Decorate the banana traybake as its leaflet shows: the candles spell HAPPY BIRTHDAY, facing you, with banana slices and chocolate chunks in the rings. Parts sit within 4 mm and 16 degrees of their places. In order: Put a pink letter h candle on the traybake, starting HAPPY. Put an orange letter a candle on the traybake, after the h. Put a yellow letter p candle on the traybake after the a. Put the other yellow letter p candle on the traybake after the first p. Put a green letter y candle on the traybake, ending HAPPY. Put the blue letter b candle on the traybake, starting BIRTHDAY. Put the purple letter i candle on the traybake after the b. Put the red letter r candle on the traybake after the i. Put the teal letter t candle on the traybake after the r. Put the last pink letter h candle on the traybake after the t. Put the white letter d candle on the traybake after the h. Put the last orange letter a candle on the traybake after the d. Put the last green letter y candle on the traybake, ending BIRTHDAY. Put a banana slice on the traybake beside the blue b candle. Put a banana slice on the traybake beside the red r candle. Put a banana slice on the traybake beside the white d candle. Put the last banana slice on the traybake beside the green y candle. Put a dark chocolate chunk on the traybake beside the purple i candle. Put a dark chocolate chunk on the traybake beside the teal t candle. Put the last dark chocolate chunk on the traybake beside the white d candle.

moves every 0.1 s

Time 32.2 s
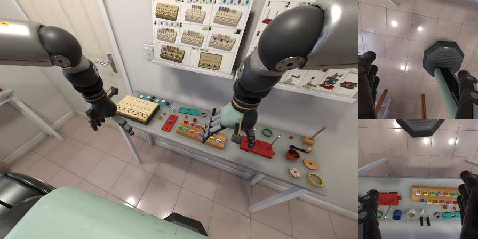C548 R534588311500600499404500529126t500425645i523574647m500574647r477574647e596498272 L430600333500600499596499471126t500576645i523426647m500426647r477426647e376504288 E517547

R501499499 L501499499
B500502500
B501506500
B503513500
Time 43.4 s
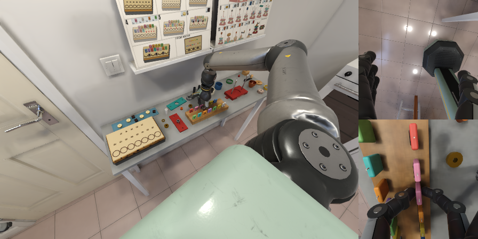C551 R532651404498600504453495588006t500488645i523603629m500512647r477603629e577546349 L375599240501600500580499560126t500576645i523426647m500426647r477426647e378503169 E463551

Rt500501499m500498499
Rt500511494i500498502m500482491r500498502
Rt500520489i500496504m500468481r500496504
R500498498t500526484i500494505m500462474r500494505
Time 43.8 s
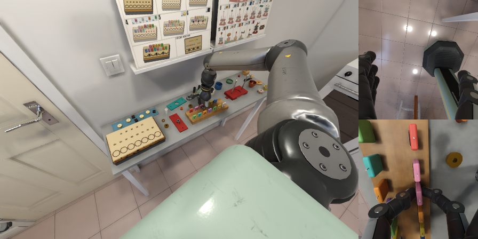C551 R532651404498600504453495588002t500490644i523601630m500510646r477601630e577546349 L375599240501600500580499560126t500576645i523426647m500426647r477426647e378503169 E463551

Rt500525485i500494505m500464475r500494505
Ri500494505m500464475r500494505
Ri500494505r500494505
Ri500493505r500493505
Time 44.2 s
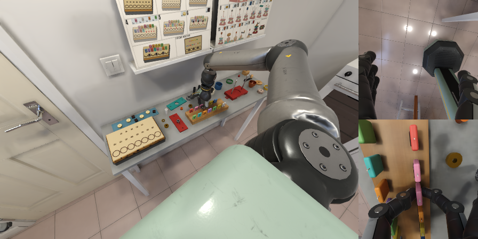C551 R532651403498600505453495588001t500491644i523595636m500509645r477595636e577545349 L375599240501600500580499560126t500576645i523426647m500426647r477426647e378503169 E463551

R500494499i500493505r500493505
R500486499
R500478498i500495503r500495503
R499472498i500498501r500498501
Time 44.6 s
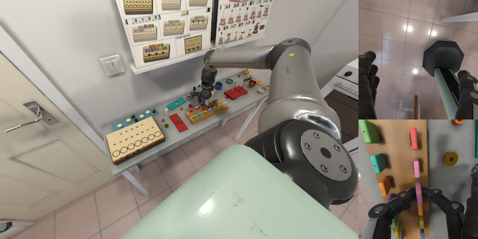C551 R532646403498600505453495588001t500491644i523588641m500509645r477588641e578544348 L375599239501600500580499560126t500576645i523426647m500426647r477426647e378503169 E463551

R487466493
R468464484t500524486i500498501m500463475r500498501
R452469477
R444479473e473486510
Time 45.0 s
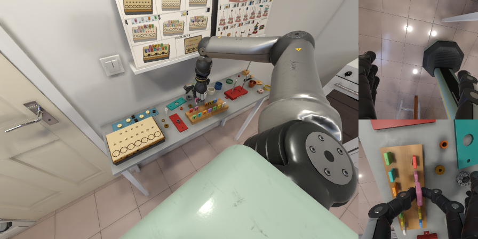C551 R520632398498600505453495588001t500491644i523585642m500509645r477585642e575540349 L375599240501600500580499560126t500576645i523426647m500426647r477426647e378503169 E463551

R440487472i500497501r500497501
R439492471500499500500
R439496470
R439498471500499501500i500496502r500496502e454493509
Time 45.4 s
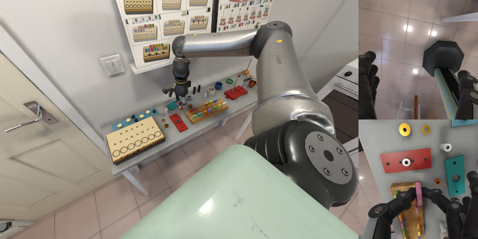C551 R494628386498600505452495588001t500491644i523582643m500509645r477582643e560536354 L375599240501600500580499560126t500576645i523426647m500426647r477426647e379503169 E463551

R439499471
R440498471
R439499470499499501500
R440500471e443499497
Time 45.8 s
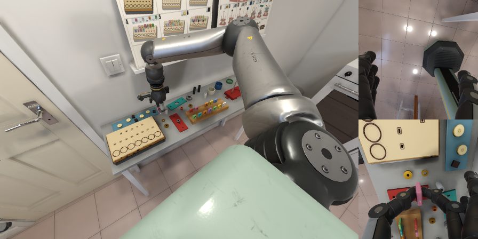C551 R466628373498600505451495587001t500491644i523579645m500509645r477579645e537534356 L375599240501600500580499560126t500576645i523426647m500426647r477426647e379503169 E463551

R440499472500499500500e440497492
R440498471
R439499470500499501500
R440501471
